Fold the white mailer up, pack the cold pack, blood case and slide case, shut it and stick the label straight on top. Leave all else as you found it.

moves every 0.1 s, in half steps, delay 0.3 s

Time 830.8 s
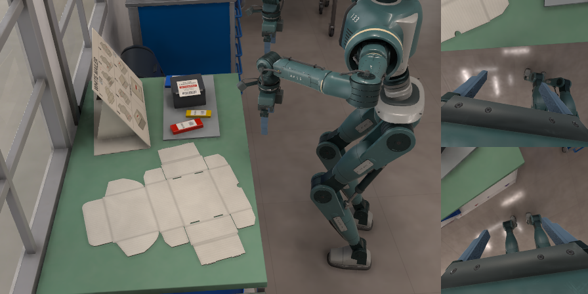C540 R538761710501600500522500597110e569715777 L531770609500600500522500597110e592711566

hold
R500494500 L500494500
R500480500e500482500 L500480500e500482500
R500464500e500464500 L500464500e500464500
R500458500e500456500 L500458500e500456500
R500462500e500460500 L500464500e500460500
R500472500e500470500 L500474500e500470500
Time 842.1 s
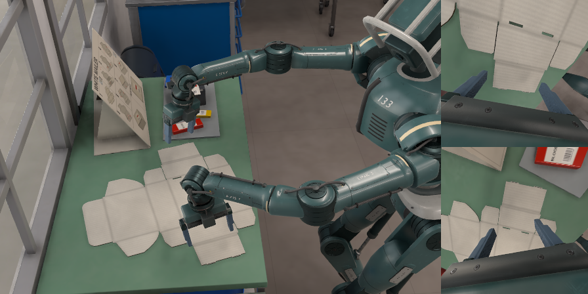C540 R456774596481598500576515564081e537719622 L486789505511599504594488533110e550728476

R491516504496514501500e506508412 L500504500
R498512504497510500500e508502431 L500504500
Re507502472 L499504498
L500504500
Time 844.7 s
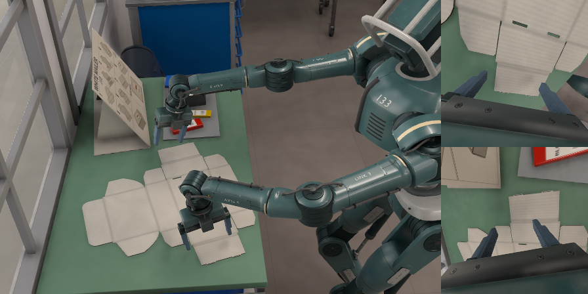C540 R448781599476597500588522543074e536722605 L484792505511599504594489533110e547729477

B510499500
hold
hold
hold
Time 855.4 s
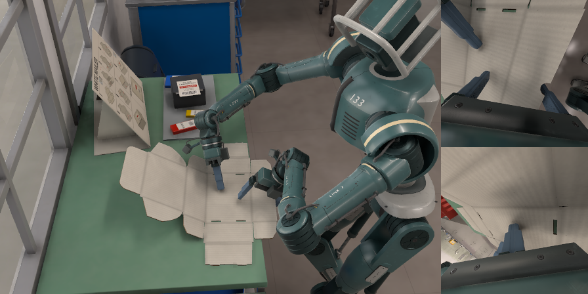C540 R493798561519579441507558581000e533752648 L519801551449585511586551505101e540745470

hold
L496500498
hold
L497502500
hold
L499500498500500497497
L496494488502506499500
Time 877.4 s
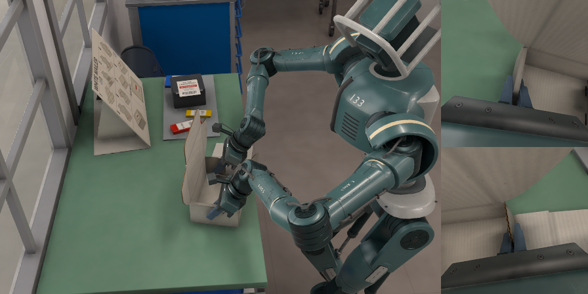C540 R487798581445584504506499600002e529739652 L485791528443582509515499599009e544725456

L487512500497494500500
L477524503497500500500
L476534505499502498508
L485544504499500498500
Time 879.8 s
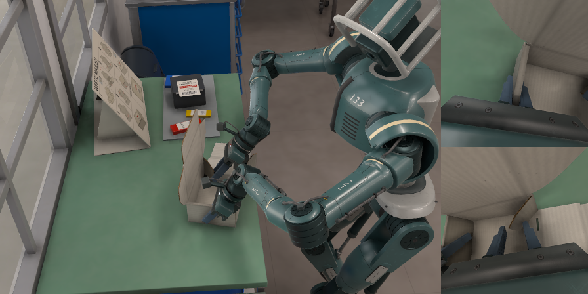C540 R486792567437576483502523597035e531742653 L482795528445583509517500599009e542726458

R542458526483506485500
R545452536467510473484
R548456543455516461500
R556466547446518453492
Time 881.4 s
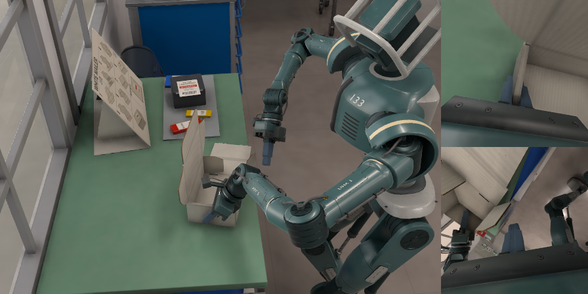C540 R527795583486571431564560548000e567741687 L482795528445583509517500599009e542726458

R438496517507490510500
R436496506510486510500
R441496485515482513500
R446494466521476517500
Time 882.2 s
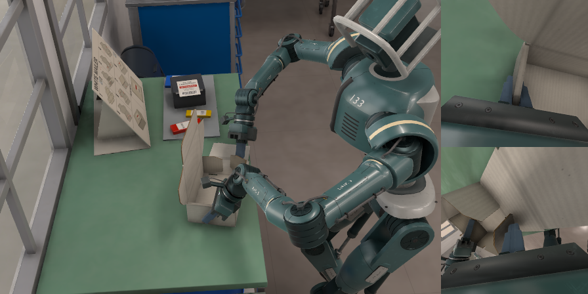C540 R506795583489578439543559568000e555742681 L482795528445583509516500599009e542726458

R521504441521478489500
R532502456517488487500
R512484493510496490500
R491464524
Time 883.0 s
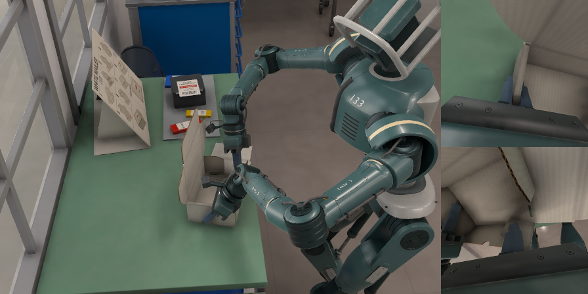C540 R505786572508592461525537590000e534738661 L482795529445583510518500598009e542726458

R493484583484518502500
R497496588477526503500
R502502594474530502500e605484581
R504502598474530502500e612474573
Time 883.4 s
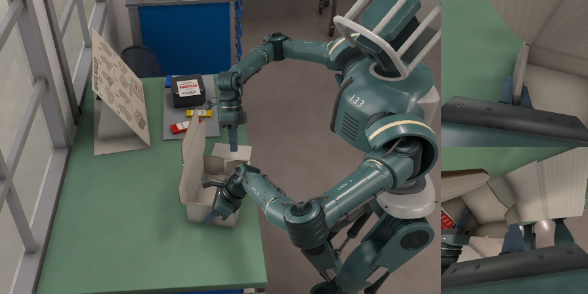C540 R503778586505589455529541586000e540735670 L482795529445583510517500598009e542726458

R508502602475530504500e616464562
R509504601475528504500
R506502564484518502500
R499502521
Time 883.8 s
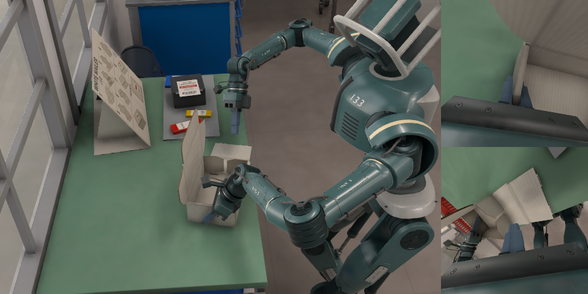C540 R504778611488578438547559565000e569729691 L482795529445583510517500598009e542726458

R497502500
hold
hold
hold
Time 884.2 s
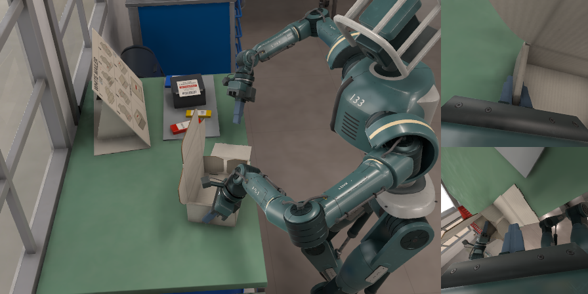C540 R505778619482573434551564557000e577725695 L482795529445583510517500598009e542726458

hold
R499502498
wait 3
R494508505 L496516498508498501500
R487514510500498500500 L496514495516498501500
R487518510500496500500 L496514495518498501500
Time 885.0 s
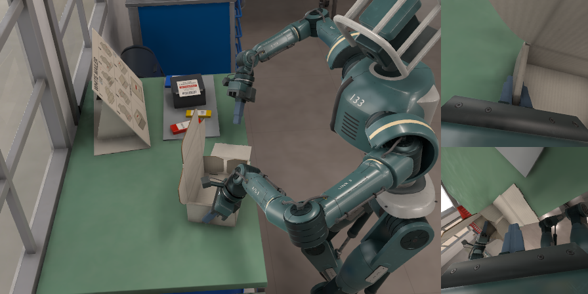C540 R505778619483573434551564557000e577725695 L482795529445583510517500599009e542726458

R489518506 L496512495520498500500
R494518502 L496510495520498500500
R494518499502498499500 L496510495518498501500
R495516494 L496508495518498501500
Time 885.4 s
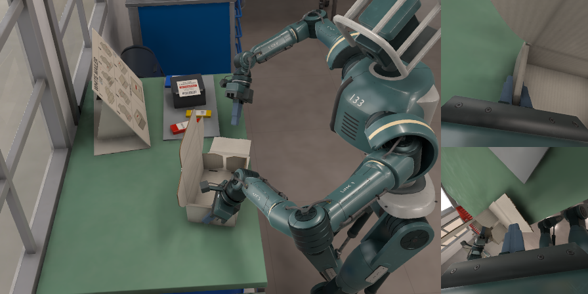C540 R503782621484573433550564558000e576727694 L482795528447582520517487598009e546727454

R495514484500500500500 L496506498517500499500
R493510468 L496506498511500501500
R492506456 L497506500502498503500
R492500463500500503500 L496508501491498504500
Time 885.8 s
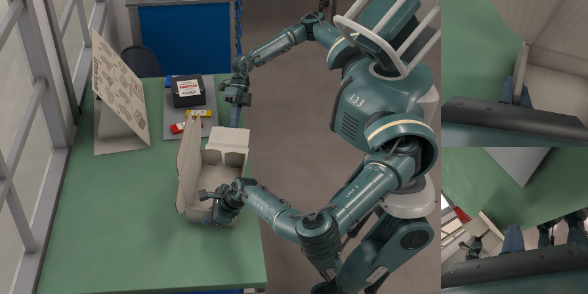C540 R502785619484573434550564559000e574729693 L482795528449580530516474595009e549728451

R495496476501500504500 L497510502482500506500
R494492482502500506500 L498512504478500507500
R493490478502498509500 L498514504476500508500e477498525
R488488469503494513500 L499516506478500507500
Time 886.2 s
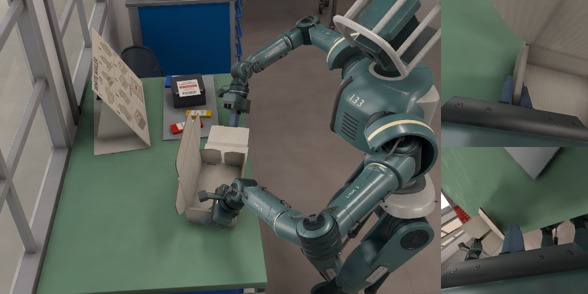C540 R501785612483573434549565559000e570731692 L482795528448581527516478596009e549728451

R484486462506494518500 L499518506479500506500
R478478451515492523500 L498518504486500505500
R476468443526490528510
R474470437535490529507e433502465
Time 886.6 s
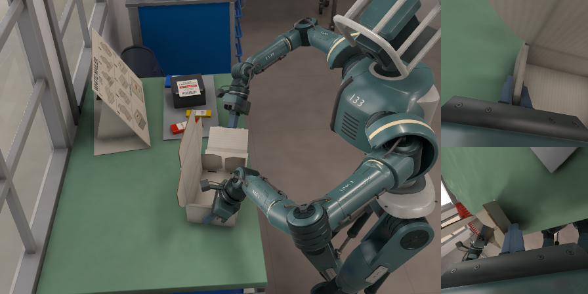C540 R499782605478573435540567562000e567732690 L482795528445583510516498599009e543726458

R471474436539492528512e419496454
R474474447544494524500e414496440
R478478454547496519518e412492429
R482484461551498514500
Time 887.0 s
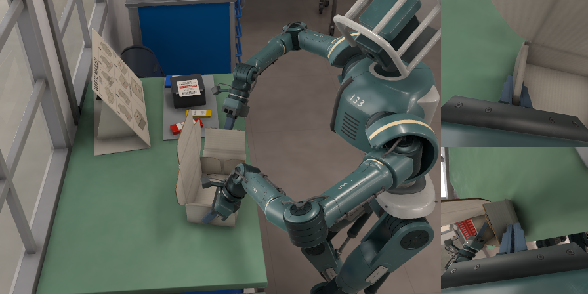C540 R495776594468580449523559578004e558733685 L482795528445583508516501599009e542726459

R487490467551500511519
R491500472547502509500
R492506476540504507521
R493516478531506504500
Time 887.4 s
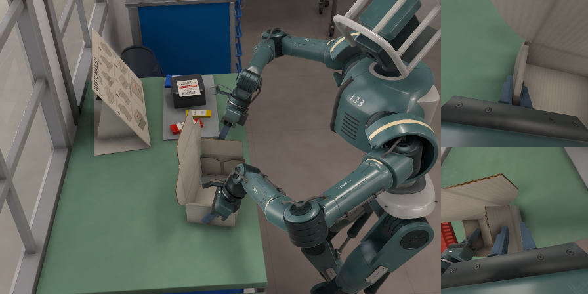C540 R491771584457589484514524596033e534729665 L482795528445583508516500599009e542726459

R494528482522508506518
R496540485518508507500
R499548488516508508500
R499556496516510508500
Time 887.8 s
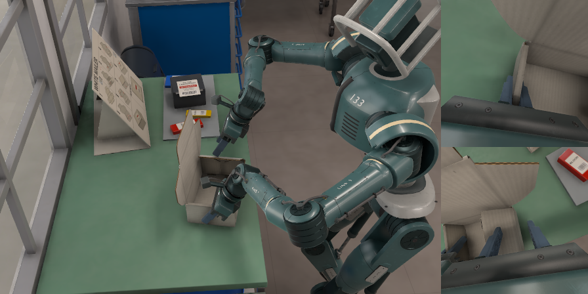C540 R490774579451587509518500598063e525728649 L482795528445583508516501599009e542726459

R498562501513508507500
R498562507510506503500
R497556510504504499484
R497536510
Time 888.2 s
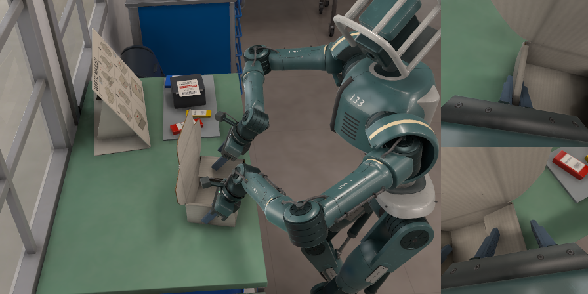C540 R490785577446581522524490596066e523732640 L482795528445583508516501599009e542726459

R496516508502500499469
R498506507
R496504505502500499473
R496504508
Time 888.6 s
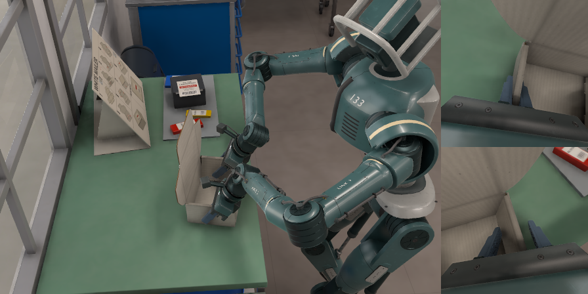C540 R490793579447581525526488596048e524736639 L482795528445583508516501599009e542726459

R494506509502500499490
R494508505503502498490
R495508504503502498490
R495506504499500498490
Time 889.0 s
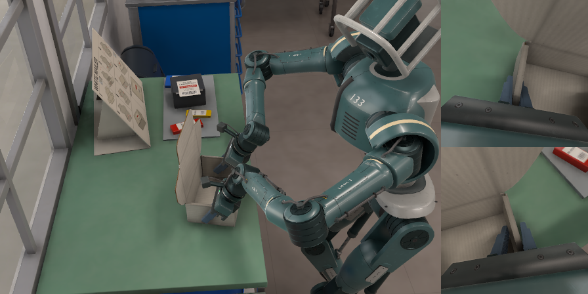C540 R490793580445581523525489596024e524735641 L482795529445583509516501599009e542726459

R496506498493496498491
R496504498493496500492
R496504501493496500493
R494502502493498500494
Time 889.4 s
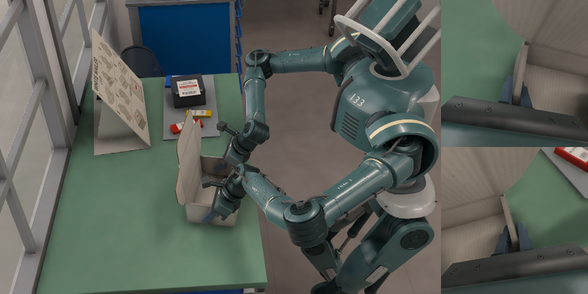C540 R489793580445581519522492597015e525735644 L482795528445583508516501599009e542726459

R495502504494500499495
R495500504499502498500
hold
hold
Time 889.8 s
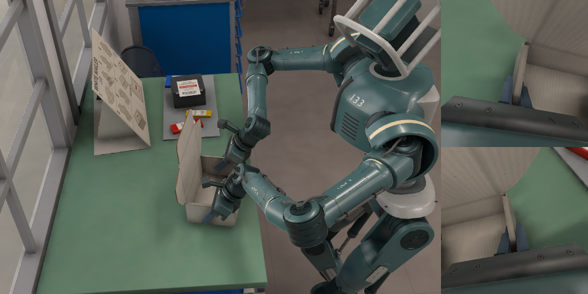C540 R489793580443582509516500599009e527735649 L482795529445583509516500599009e542726459

R490514503500500500508
R484526502500498500500
R485536504
R490542503499502498508
R492542503
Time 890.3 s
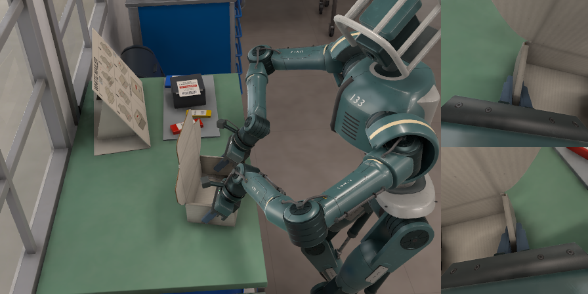C540 R489793580442581509515500599010e527736649 L482795529445583508515500599009e542726459

R492542503
R492542503
hold
R491540502501500502500
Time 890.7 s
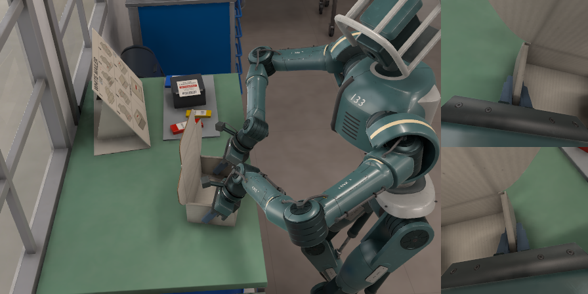C540 R488796580444582508515500599010e527736649 L482795529445583508515501599009e542726459

hold
hold
R494520499500500503504 L500510500
R497504500 L498504501
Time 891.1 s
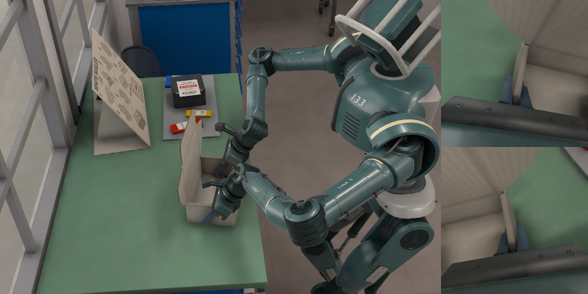C540 R488796580445583509515500599010e527737648 L482795529445583508515501599009e542726459

R493500508501498504500 L497502510502500503500
R489500521501494504500 L497502522502496503500
R482500542500490503500 L498504544501492502500
R475502559500488503500 L496504561500490500500
R469502574500486503500 L496504576500488500500e460512573
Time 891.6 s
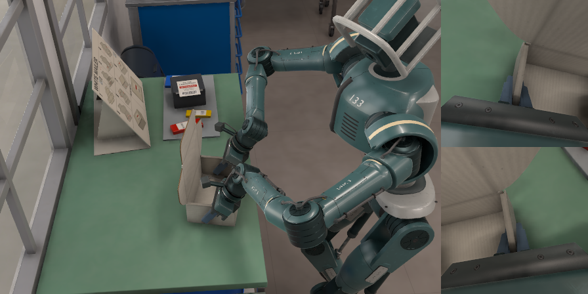C540 R488796581444583508514500599009e528736651 L481795529444583508515500599009e541727460

R465500582500484503500 L496504586501486502500e460512586
R465500580500484503500 L497504585501486502500
R470500569500486503500 L498506572501488502500
R479502549500490503500 L499506554500492500500
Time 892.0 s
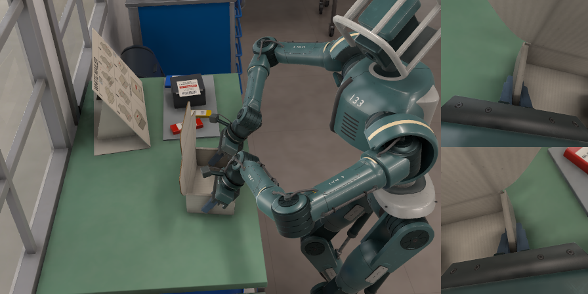C540 R482796595444583503505500600009e536732666 L481795543444583503505500600009e533729475

R484500532500494503511 L498506537500494500511
R489498516 L499504521
R496496505500500503516 L502498509501500502521
R507486500 L509482506
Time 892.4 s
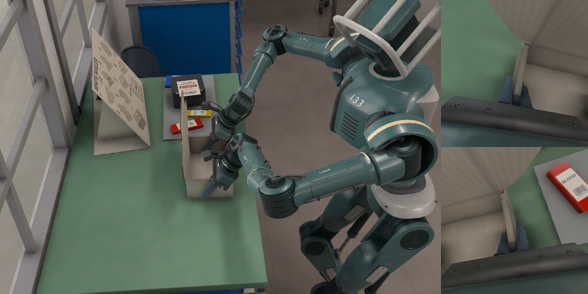C540 R477796609444583497495500600009e542729674 L480795557443582497496501600009e529732488

R520466500500500500505 L520462503500500503525
R538442504500500500500 L538436501e497464487
R551426511 L552418495500500500500e499452478
R559426525 L557428479502500499500e504458466
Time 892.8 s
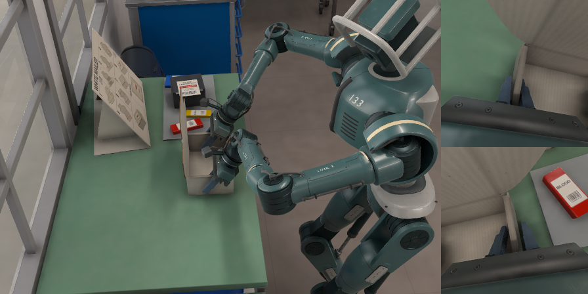C540 R477793610443582497494500600033e544727676 L481792559443582497495500600022e529730488

R563440543 L553450464503502498500
R569460563 L546472445504502495500
R572474571 L542486427504502495500
R548488546 L535492408504502495500
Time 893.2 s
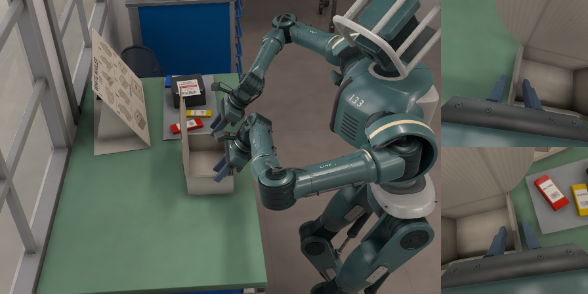C540 R487779613443582497494500600034e550722682 L491778557443582498496500600034e529723484

L529496387504502495500e571492385
L522498367506502495500e601488369
L518498353506502495500e630488370
L516498337504502495500e657490380
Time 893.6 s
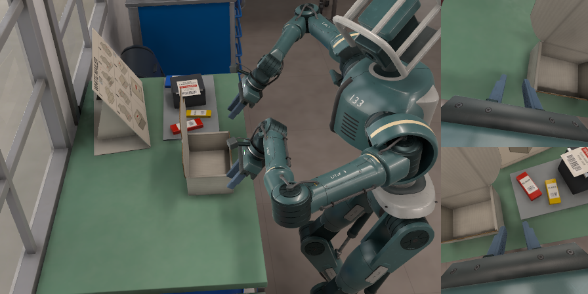C540 R501772626443582496494500600034e569719692 L502774538446584502498496600034e541720459

L509500331504500495500e664490405
L505500388e608494450
L501500459e539500485
hold
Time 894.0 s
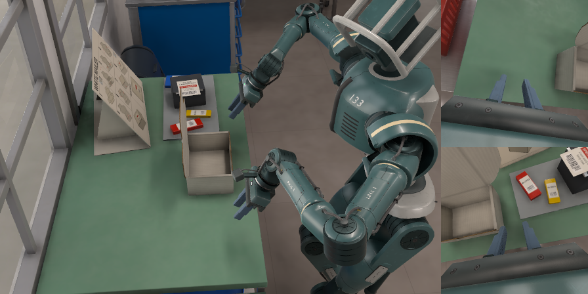C540 R500773625443582497494500600034e569719692 L505773505449586507499492600034e574718433

L498502501500500500500
hold
hold
hold
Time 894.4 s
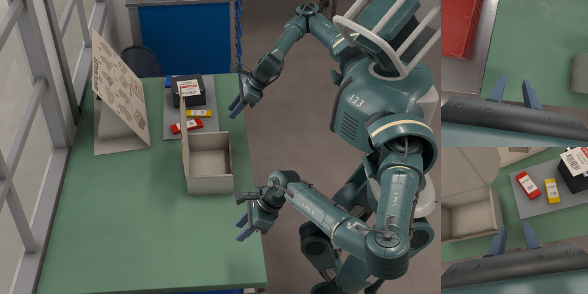C540 R500773626443582497494500600034e569719692 L506773495450586507499491600034e579718432

hold
R501500502
R502498503 L501500502
hold
hold
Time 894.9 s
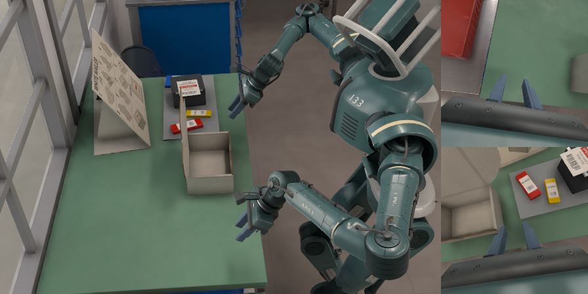C540 R500773625443582497494500600034e569719692 L506773495450586508499491600034e579718432

hold
B500499500
B501495500
B503489500
B504483500
B505477500
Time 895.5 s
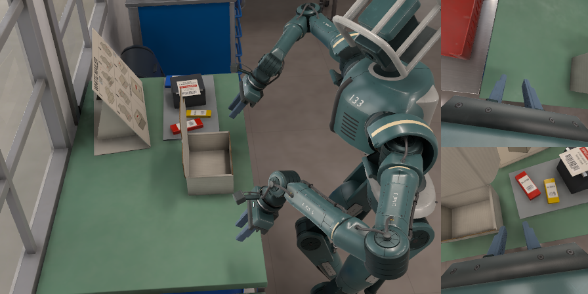C540 R501772626443582497494500600034e569719693 L506773496450586508499491600034e579718432

B507472500
B508469500
R498502501 B508467500
B508466500
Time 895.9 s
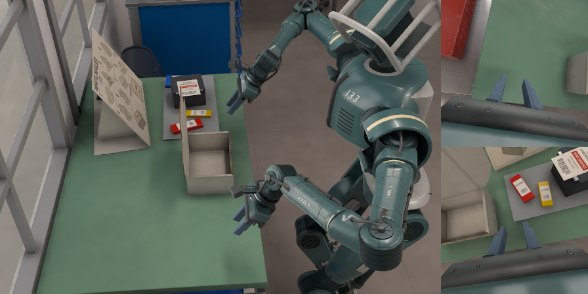C540 R499772633443582497494500600034e567719699 L504773502450586508499491600034e577718439

B508466500
B508468500
L500500500 B508470501
B507473501
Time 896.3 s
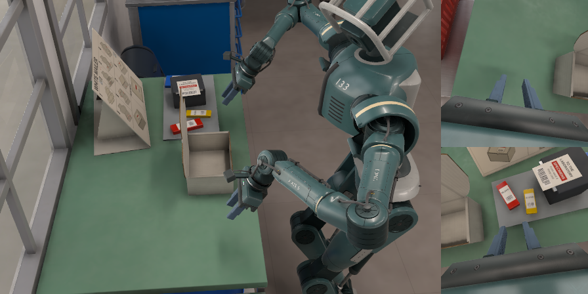C540 R494772649443582497494500600034e562719718 L499773518450586508499491600034e571718457

B506477500
B504482500
B503488500
B501494500
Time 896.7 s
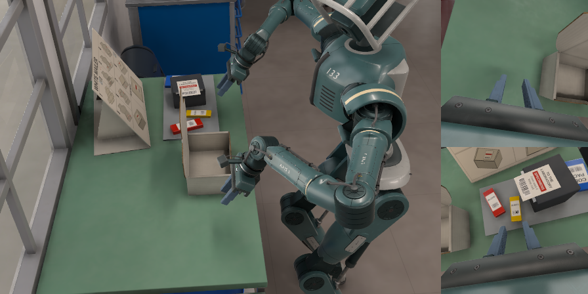C540 R489772662443582496494500600034e558719729 L495773531450586507499491600034e568718469

hold
hold
hold
hold
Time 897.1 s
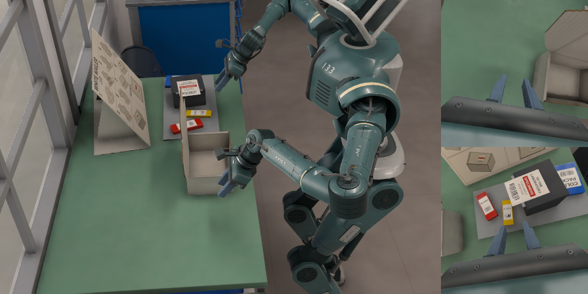C540 R488772666443582496494500600034e557719733 L493773536450586507499491600034e567718472

R495500506499500498514
R470498536500502493500
R441494571502504486527
R430494586502504483500
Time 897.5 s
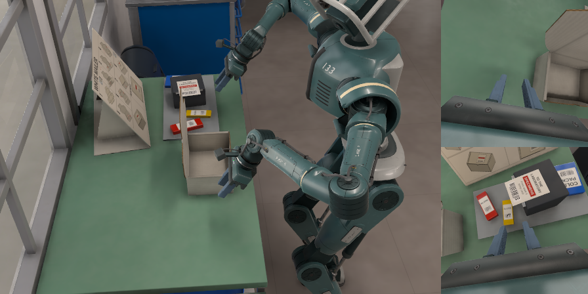C540 R488772666443582497494500600034e557719733 L494773535450586507499491600034e567718472

R429496588499504483523
R429498588499504483500
R427500589501504482519
R427502589502504483500
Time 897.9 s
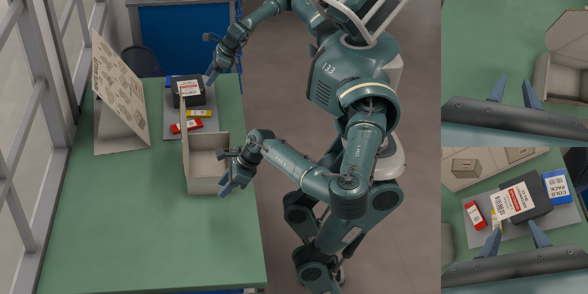C540 R475772681452588498497500600066e557718733 L494773536450586507499491600034e567718472

R429502585501506484507
R432512582501506484500e440496468
R438524577501504484500e434498463
R457538553503504488500
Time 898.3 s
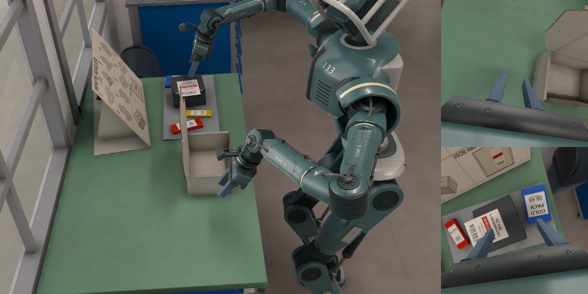C540 R461772698463593499499500600089e550718730 L494773536450586507499491600034e567718472

R479550526501502492500
R494564509
R500570503
R500548500
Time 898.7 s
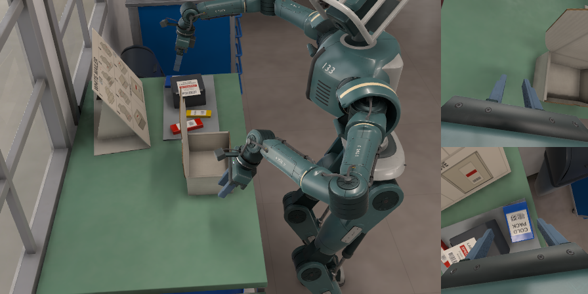C540 R448777714474597500503501600092e537718722 L494773536450586507499491600034e567718472

R500522500
hold
hold
hold
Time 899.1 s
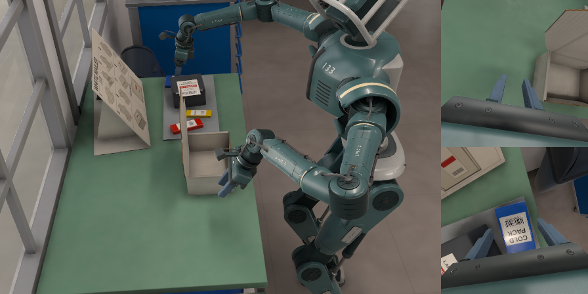C540 R448790715476597500503501600092e535723720 L494773536450586507499491600034e567718472

hold
hold
R499498498
hold
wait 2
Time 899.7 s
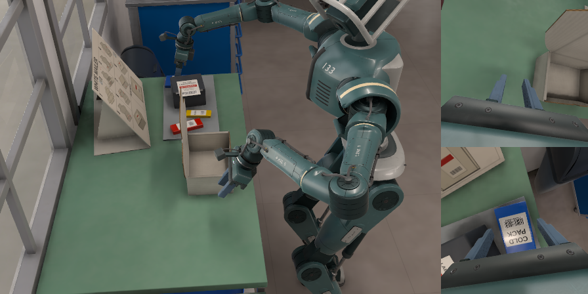C540 R448790715476597500503501600092e535723720 L494773536450586507499491600034e567718472

R500516503502502499500
R501532504
R501536502
R500528500
R500516500
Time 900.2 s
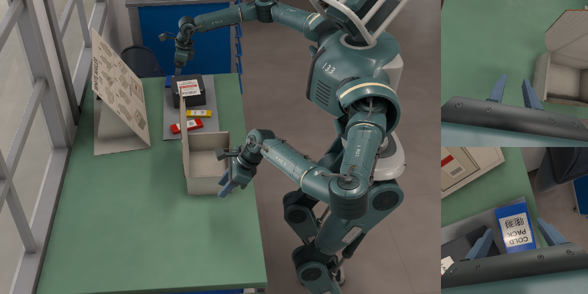C540 R448791715476597501504500600092e535723720 L494773536450586507499491600034e567718472

hold
hold
R500500500500500500460
R500500500500500500460
